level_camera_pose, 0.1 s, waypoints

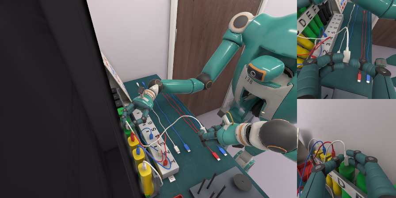R -93 429 369, -46 7 -88, -89 -1 46, 4, tips 0 -13 145, 12 7 147, -12 10 147. L 189 462 343, -40 71 58, 84 3 54, 9, tips 0 13 128, 12 -13 132, -12 -12 132. Base. Camera 633, -3 65 76, 100 4 0
R477607342454507412411499546004t500500500i500500500m500500500 L547616336460571558584503554009t500500500i500500500m500500500 B500500500

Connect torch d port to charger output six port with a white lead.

R477608342454507412411499546000t500530483i500477487m500475487 L547616336460571558584503554000t500493496i500509494m500508495 B499500500
